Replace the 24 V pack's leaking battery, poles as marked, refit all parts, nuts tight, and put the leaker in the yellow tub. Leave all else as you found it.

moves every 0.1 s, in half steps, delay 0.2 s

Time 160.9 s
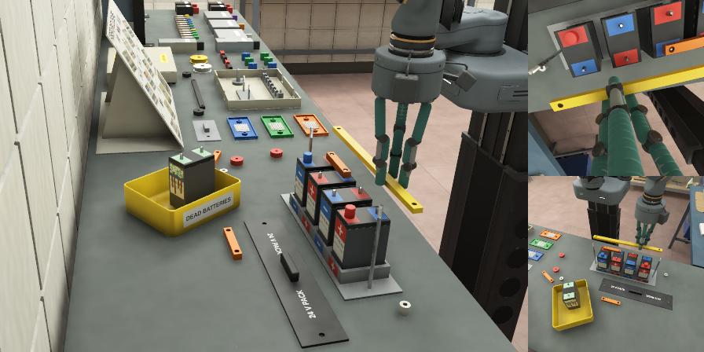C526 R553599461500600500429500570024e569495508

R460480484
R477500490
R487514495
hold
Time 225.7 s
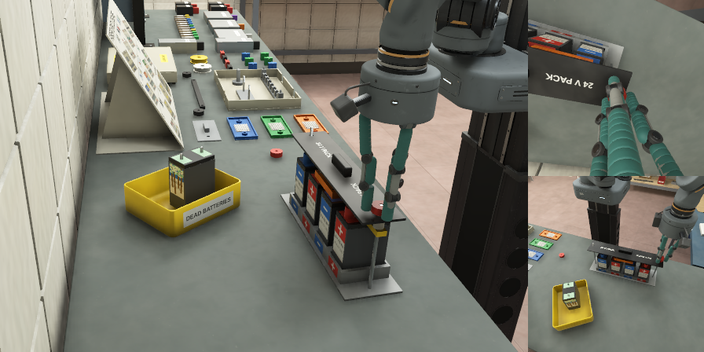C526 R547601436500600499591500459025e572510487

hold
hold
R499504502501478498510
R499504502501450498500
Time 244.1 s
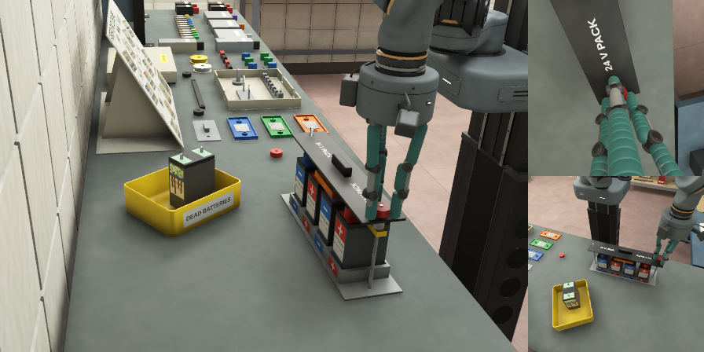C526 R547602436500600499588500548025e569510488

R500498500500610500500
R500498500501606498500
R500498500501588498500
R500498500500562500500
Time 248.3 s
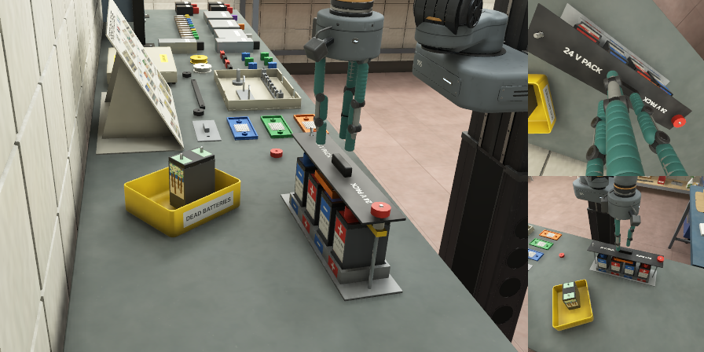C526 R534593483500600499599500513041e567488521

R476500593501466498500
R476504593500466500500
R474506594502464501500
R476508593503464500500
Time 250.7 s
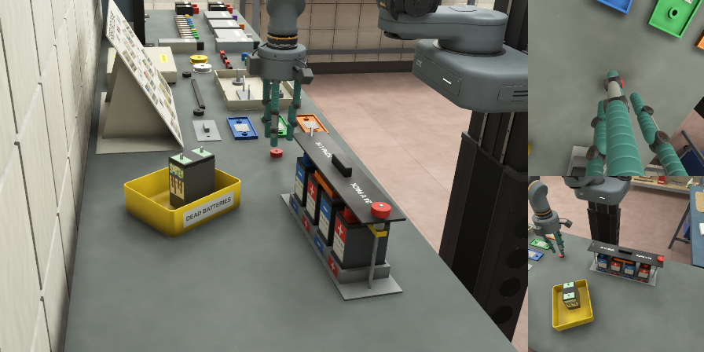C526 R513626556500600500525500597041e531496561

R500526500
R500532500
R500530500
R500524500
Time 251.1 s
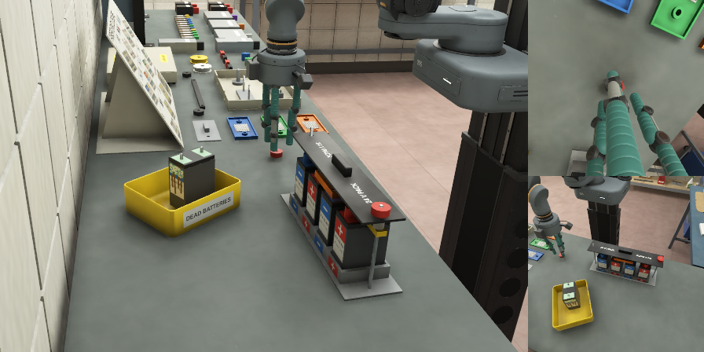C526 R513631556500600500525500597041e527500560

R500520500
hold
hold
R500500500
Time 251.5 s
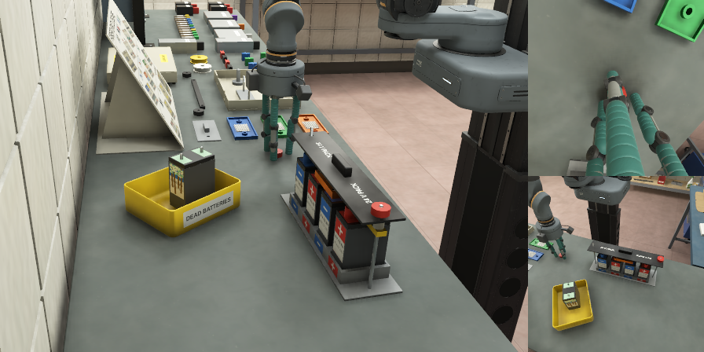C526 R513635556500600500525500597041e524504559

R500500500500500500478
R500500500
hold
hold
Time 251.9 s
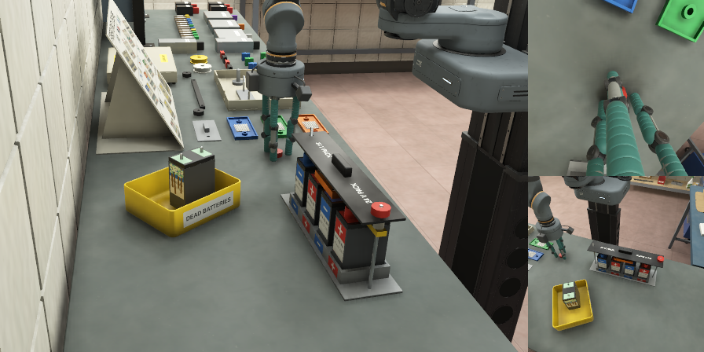C526 R513635556500600500525500597034e524503559

hold
hold
R500500500500500500493
hold
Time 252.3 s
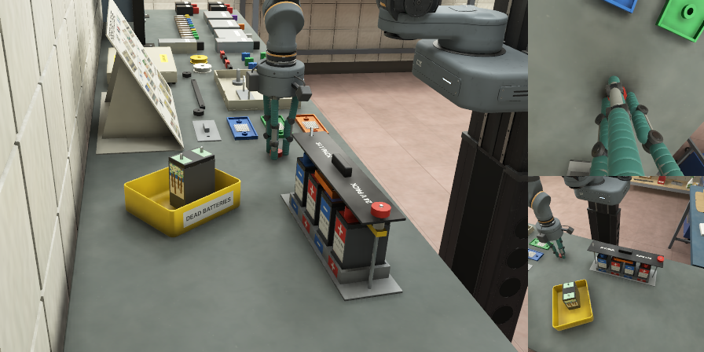C526 R513635556500600500525500597025e524503559

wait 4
R500476497500490500500
R502450491500480500500
R510432475500472500500
R513424457500466500500
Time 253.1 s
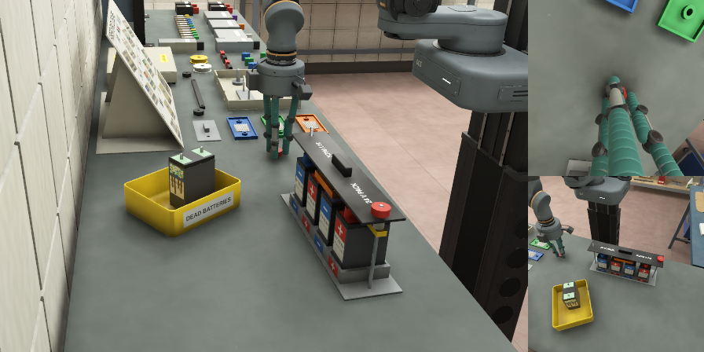C526 R512631556500600500520500598025e528499559

R517424440501462498500
R520430429500462497500
R523438422500462497500
R521442418500462500500
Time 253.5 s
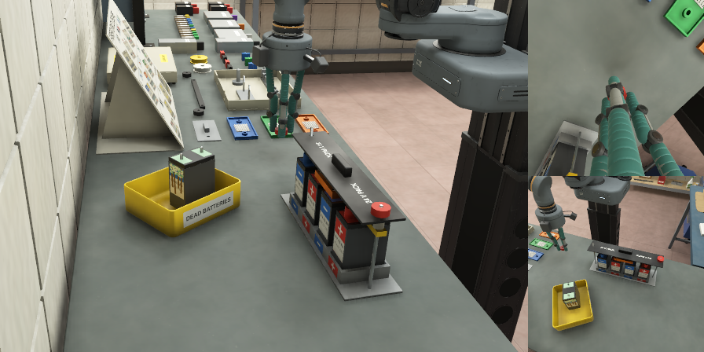C526 R516615545499600500494500600025e544489555

R523444416500462500500
R524446415500462497500
R523448416500462497500
R520450419498462499500
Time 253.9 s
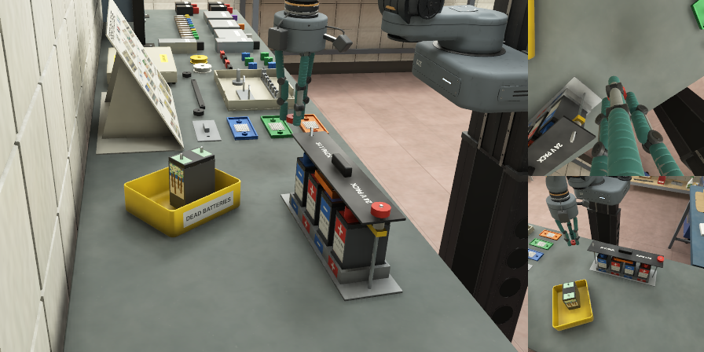C526 R521602528499600501466499594025e556485549

R519466431500464500500
R515486448500464500500
R509508469498468499500
R504522482498474499500
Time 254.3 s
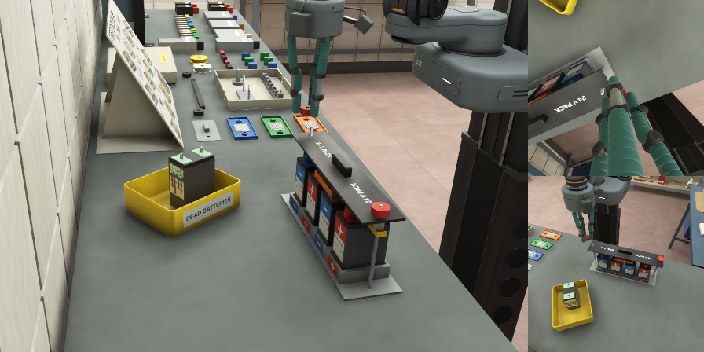C526 R526593512500600501441499581025e561484543

R499518494498484499500
hold
hold
hold
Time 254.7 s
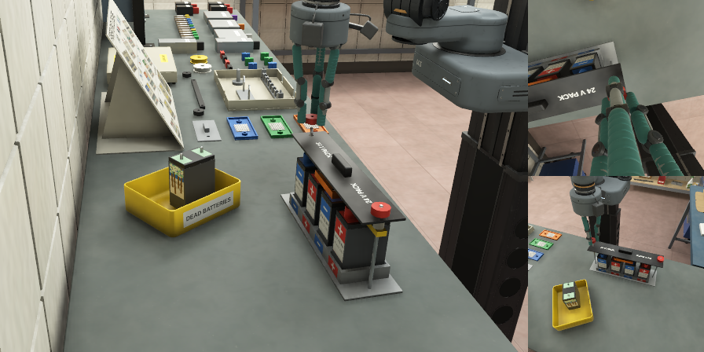C526 R527596509500600500428500570025e559485541

R500500500
R500502500
R503504500
R503504500
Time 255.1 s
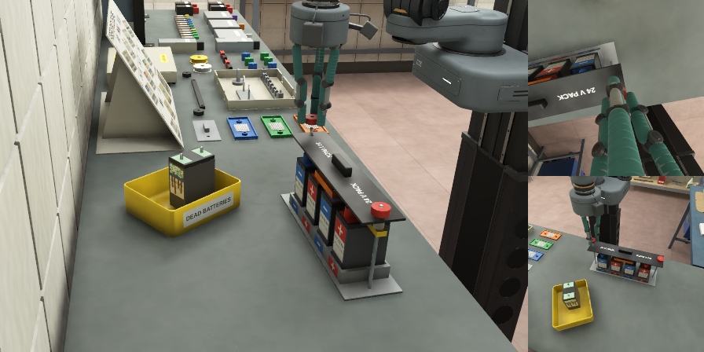C526 R527596509500600500429500570025e559485541

R500504500
R500504500
R500506500
R500508500
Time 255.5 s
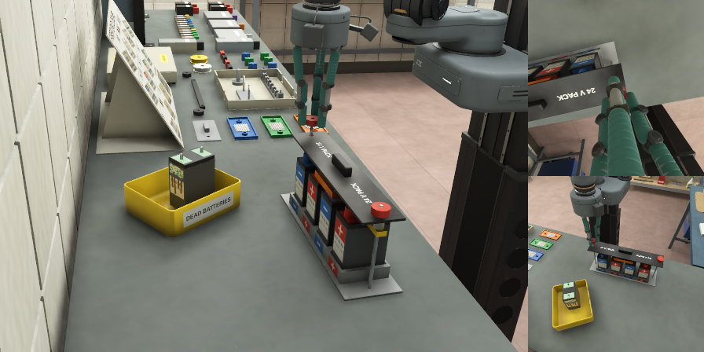C526 R527597509500600500429500570025e559485541

R502508501
R500508500
R500504500
hold
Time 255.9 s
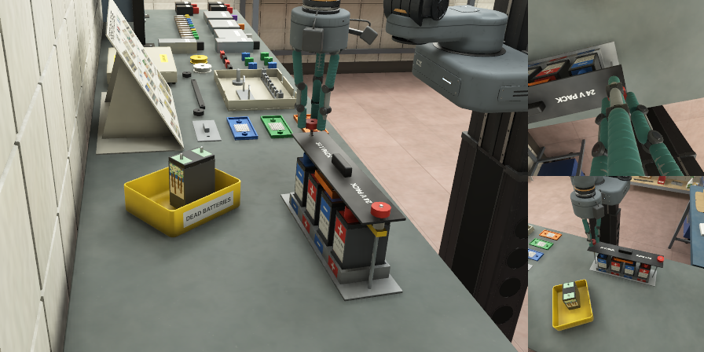C526 R527599509500600500429500570025e558486540

hold
R500500500500478500500
R500500500500456500500
R500500500500450500500
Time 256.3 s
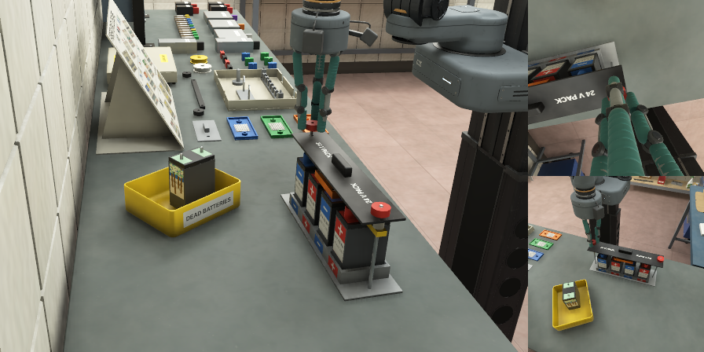C526 R527599509500600500424500565025e558486540

R500500500500452500500
R500504500500470500500
R500508500
R500510500
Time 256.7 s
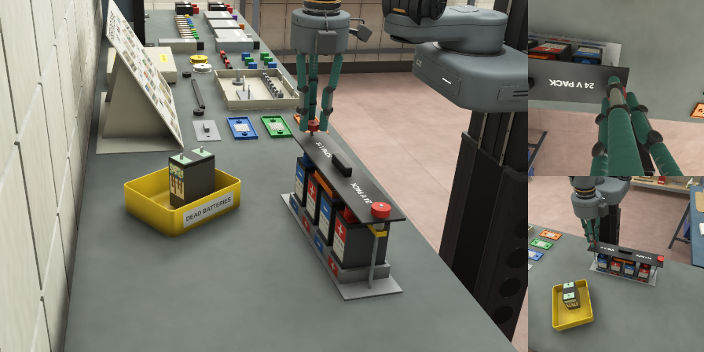C526 R527599509500600500407500538025e557486540

R500510500500504500500
R500506500500522500500
R500502500500546500500
R500502500500572500500
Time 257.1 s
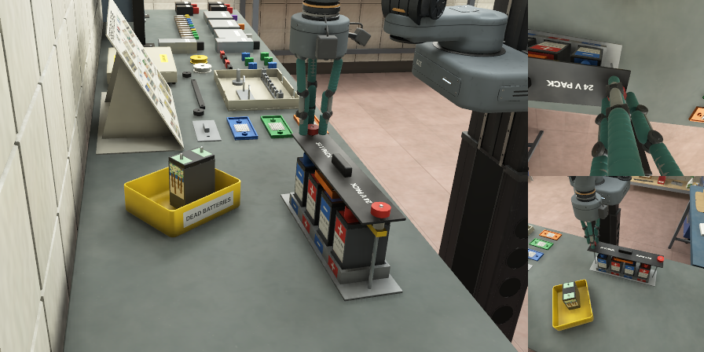C526 R527601509500600500410500544025e556487540

R500502500500592500500
R500502500500604500500
R500502500500604500500
R500502500500606500500
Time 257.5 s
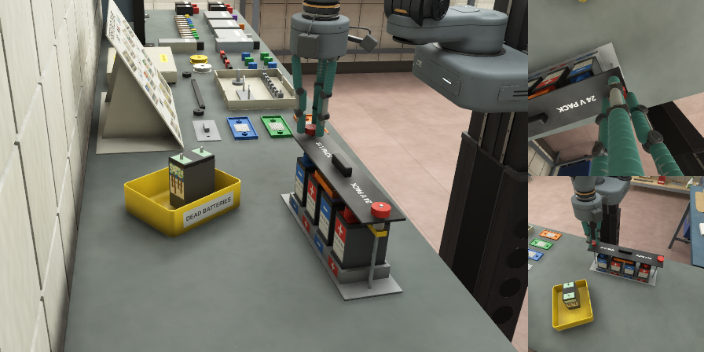C526 R527601509500600500454500589025e557486538

R500502500500604500500
R500502500500606500500
R500502500501606498500
R500502500501604498500
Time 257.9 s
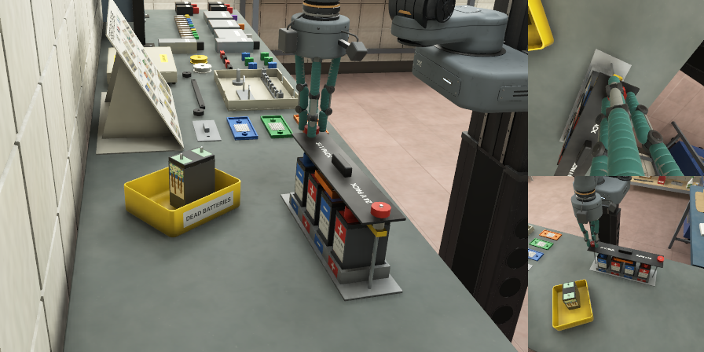C526 R527601509500600500531500595025e559486536

R500502500500606500500
R499502502500604500500
R499502502501604498500
R502502501501606498500
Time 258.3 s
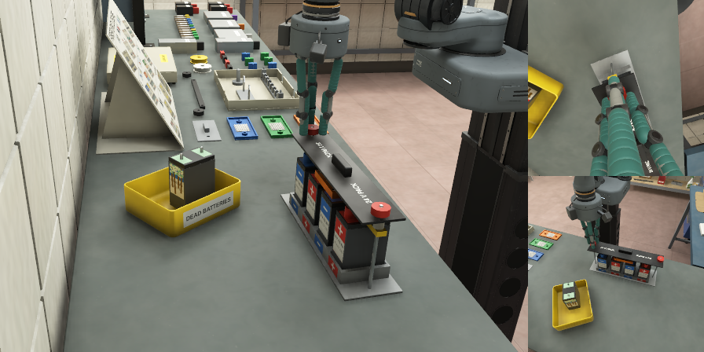C526 R527601508500600499589500545025e560486534

R502502501501604498500
R502502501501604498500
R502502501501600498500
R502502501501582498500
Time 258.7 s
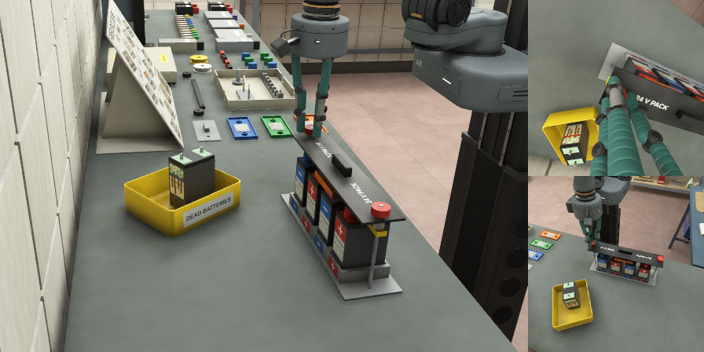C526 R527601508500600499594500467025e562486532

R502502501501560498500
R502502501501532498500
hold
hold
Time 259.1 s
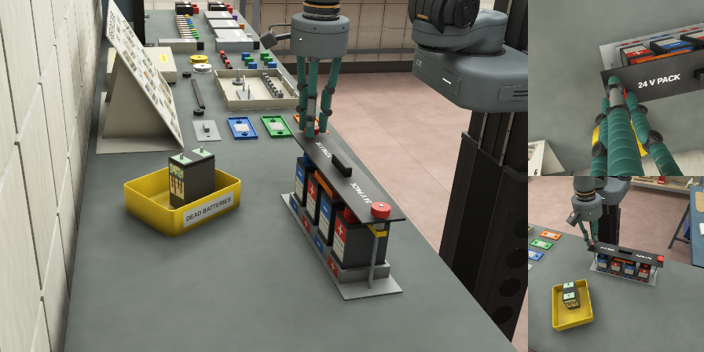C526 R527601508500600499570500428025e563486531

R502502501501478498510
R502502501500450500500
R502500501500424500500
R500498500500404500500
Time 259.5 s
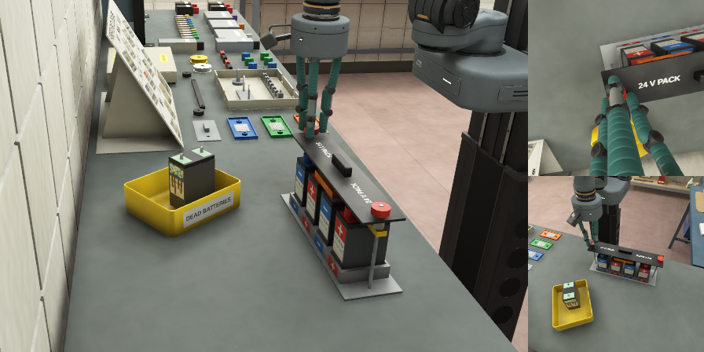C526 R527602509500600500581500441033e563486531

R500500500500396500500
R500500500500394500500
R500500500500394500500
R500500500498394499500
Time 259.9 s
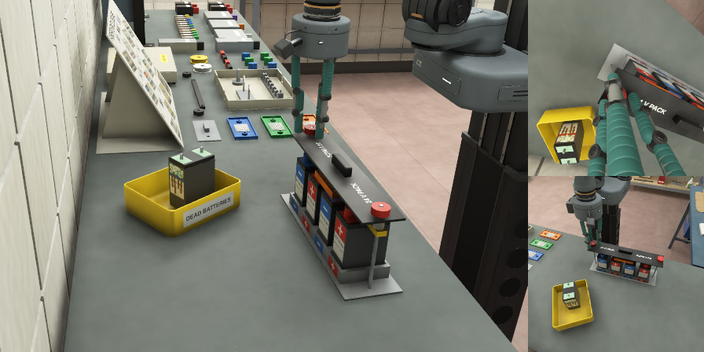C526 R527601509500600500599500513035e561486533

R500500500498396499500
R497500500500396500500
R500500500500396500500
R500500500500394500500
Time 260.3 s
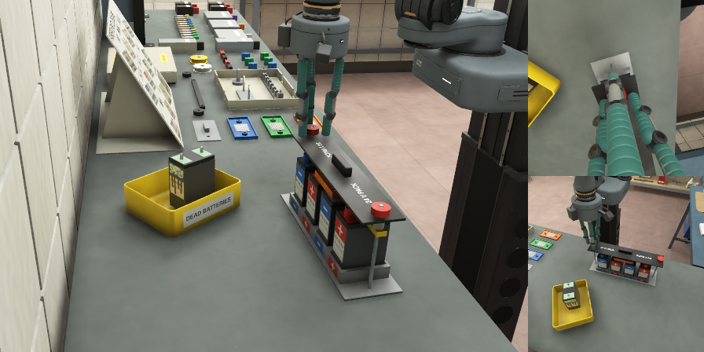C526 R527601509500600500560500580035e560486535

R500500500500392500500
R500500500500394497500
R500500500500394497500
R498500499500396500500
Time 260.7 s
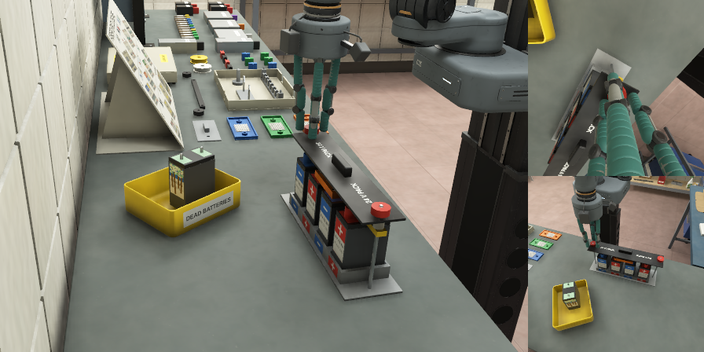C526 R527601509500600500482500598035e558486537

R500500500500394500500
R500500500498394499500
R499500502498396499500
R499500502500394500500
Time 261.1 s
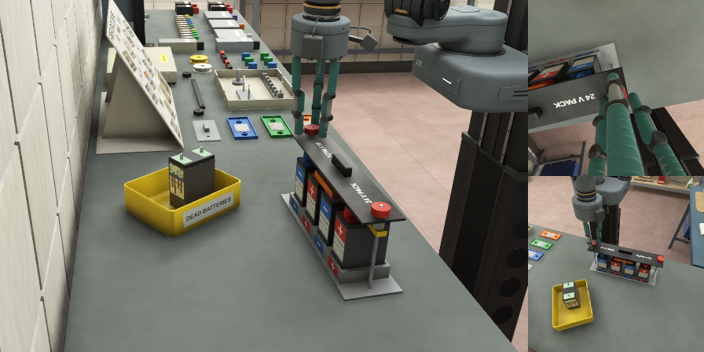C526 R527601509500600500417500556035e557487539

R500500500500394500500
R501500498500396500500
R500500500500394500500
R500500500498394499500
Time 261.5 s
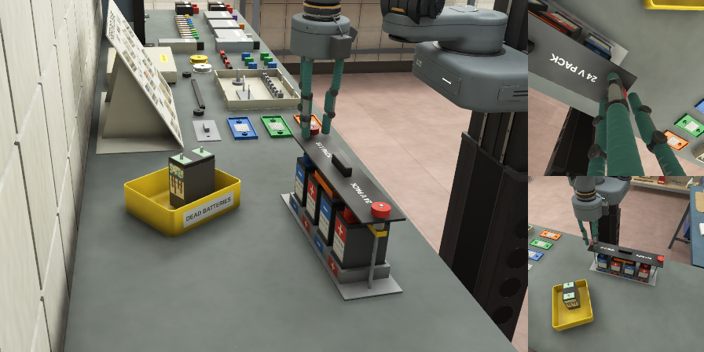C526 R527601509499600500402500479035e556487541

R500500500498396499500
R500500500500396500500
R500500500500394500500
R500502500500398500500
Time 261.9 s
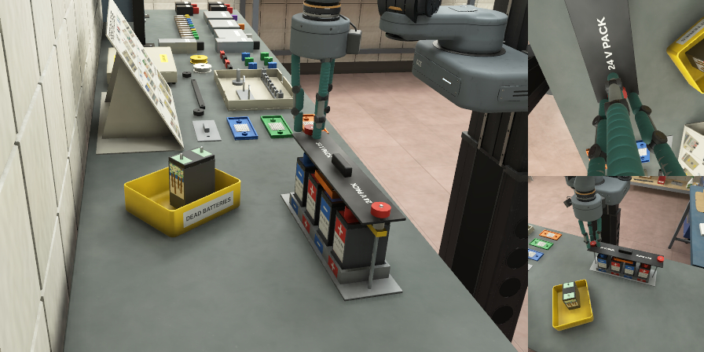C526 R527601509500600500448500415035e555488543

R500500500500418500500
R500500500500444500484
R500500500500492500500
R500500500500538500500
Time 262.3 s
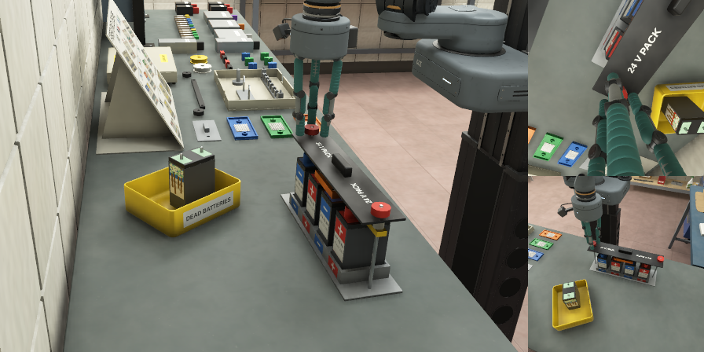C526 R527601509500600500506500400033e555488544

R500500500500576500500
R502500501500598500500
R502500501500608500500
R502500501501610498493
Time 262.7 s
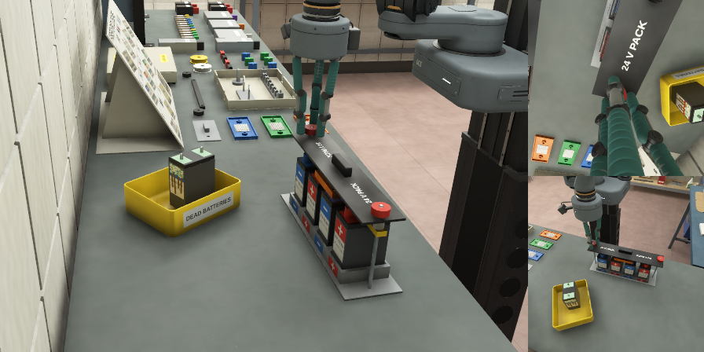C526 R527601509499600500459499409025e555488543

R502500501501612498504
R502500501500610500500
R500500500500608500500
R500500500500608500500
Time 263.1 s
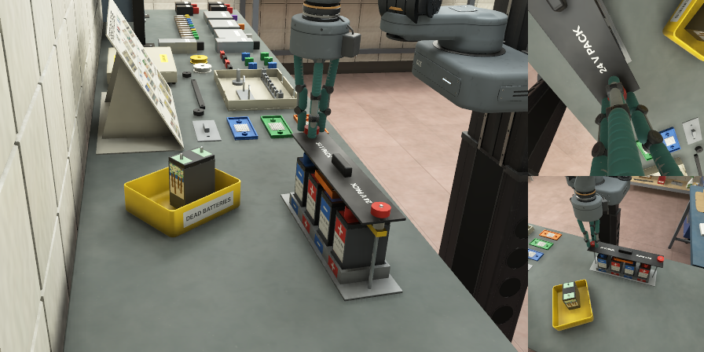C526 R527601509499600500404499470025e556487541

R500500500500610500500
R500500500500612500500
R500498500500610500500
R500498500500610500500
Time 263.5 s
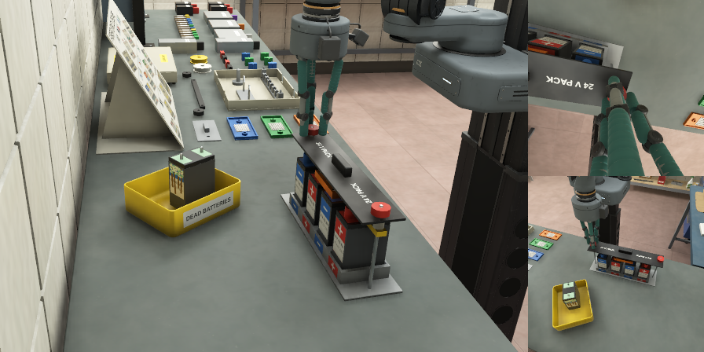C526 R527601509500600500414500550025e556487540

R500498500500610500500
R500498500500610500500
R500498500500610500500
R500498500500610500500
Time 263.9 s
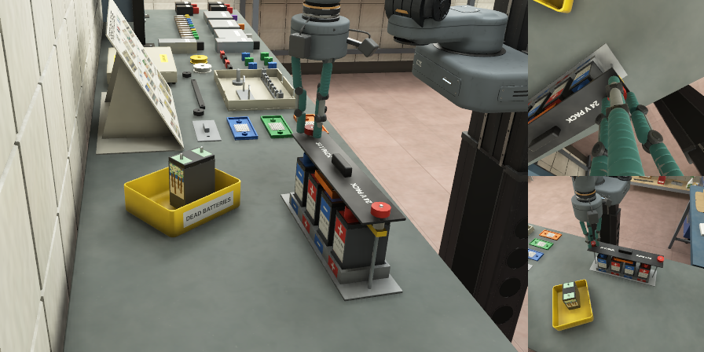C526 R527601509500600500479500598025e558486538

R500498500500610500500
R500498500500610500500
R500498500500610500500
R499498502500610500500
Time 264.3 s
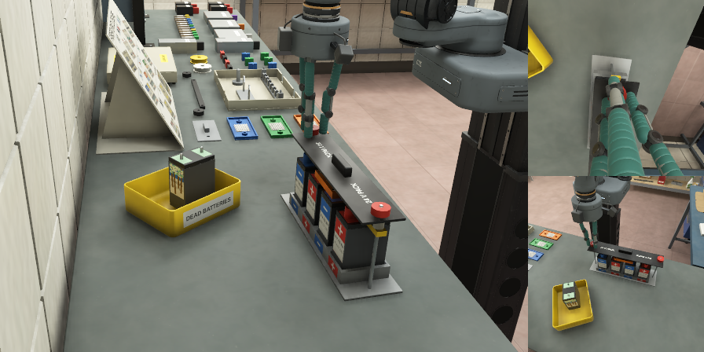C526 R527602509500600500559500581025e559486535

R499498502500608500500
R499498502500610500500
R502498501500610500500
R502498501500610500500
